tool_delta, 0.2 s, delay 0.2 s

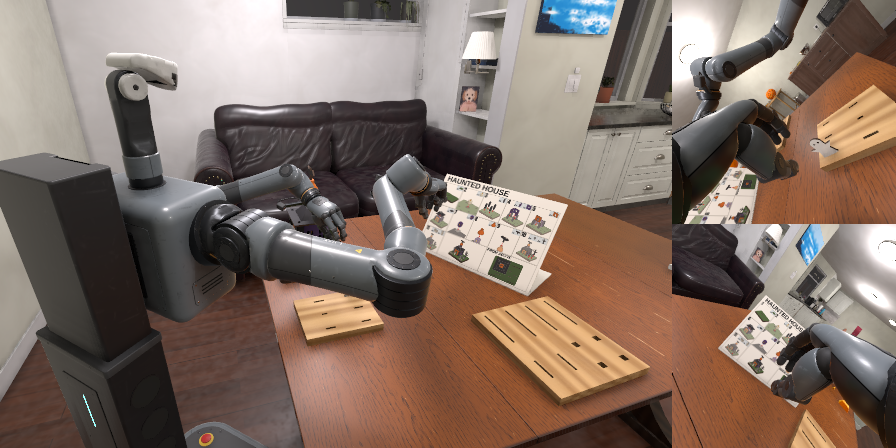R 268 400 972, 23 94 25, 63 -34 70, 23, tips 16 27 124, 25 67 125, 6 66 125, -13 40 66. L 0 501 987, 43 87 -23, -46 43 77, 36, tips 17 -20 124, 26 -73 124, 6 -73 125, -13 -40 66. Base. Camera 673, 0 42 91, 100 -1 0

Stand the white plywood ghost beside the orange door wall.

R500500500500500500501t500500500i500501500m500501500r500500500 L503455556510512530499t500500500i500500500m500500500r500500500 B500500500
